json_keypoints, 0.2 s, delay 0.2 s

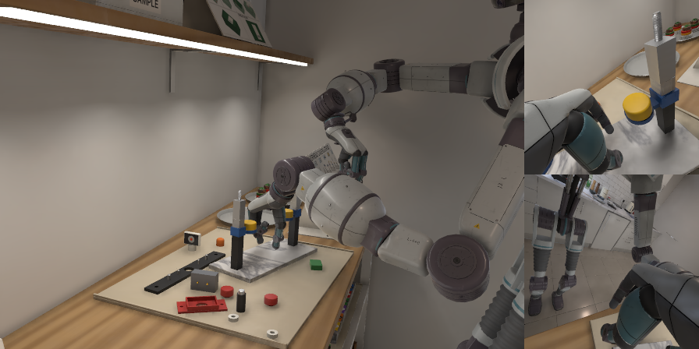R 476 -17 1032, 0 0 -100, -69 72 0, 17, tips 22 32 153, 23 84 154, 9 54 92. L 668 180 879, -6 -14 -99, -93 37 1, 20, tips 21 -30 153, 23 -86 155, 9 -55 93. Base. Camera 304 1468 1327, 28 -94 -19, -95 -30 5
{"right": {"points": [475.3, -16.5, 1151.5, 488.6, -30.2, 1031.6, 462.8, -3.5, 1031.5], "thumb": [21.7, 31.6, 152.8], "index": [22.9, 84.4, 154.5], "middle": [8.9, 53.9, 92.5]}, "left": {"points": [675.1, 196.5, 997.8, 649.4, 187.2, 879.3, 686.3, 172.5, 879.1], "thumb": [21.3, -30.2, 153.3], "index": [22.6, -85.9, 154.9], "middle": [8.8, -54.7, 93.0]}, "base": [0.0, 0.0, 0.000]}

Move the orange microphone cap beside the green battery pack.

{"right": {"points": [475.4, -16.7, 1151.9, 488.6, -30.0, 1031.9, 463.1, -3.5, 1031.8], "thumb": [21.9, 31.5, 152.8], "index": [22.8, 84.9, 154.3], "middle": [8.8, 53.7, 92.3]}, "left": {"points": [766.3, 162.5, 1003.4, 745.4, 164.4, 883.6, 782.0, 149.8, 883.5], "thumb": [21.2, -30.3, 153.3], "index": [22.6, -85.4, 154.9], "middle": [8.8, -54.6, 92.6]}, "base": [-0.1, 0.0, 0.000]}
